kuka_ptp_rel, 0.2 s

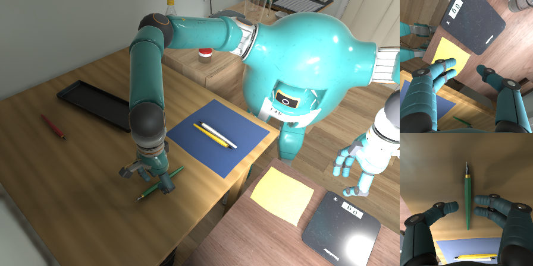R joints -55 143 77 72 -69 81 -38, 572 -348 30, 0 0 -100, -48 -88 0, 25, tips 0 -22 129, 12 20 130, -12 20 130. L joints 144 61 -100 102 -62 81 74, 483 108 118, -1 0 -100, 99 15 -1, 37, tips 0 28 146, 12 -26 147, -12 -26 147. Torso joints 379. Base. Camera 901 -173 622, -67 -13 -73, -26 96 6

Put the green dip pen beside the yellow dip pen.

R: PTP_REL {A1 -0.89, A2 -0.25, A3 -0.90, A4 1.26, A5 -0.17, A6 -2.04, A7 1.40}
R: GRIP(25.3)
L: GRIP(36.9)
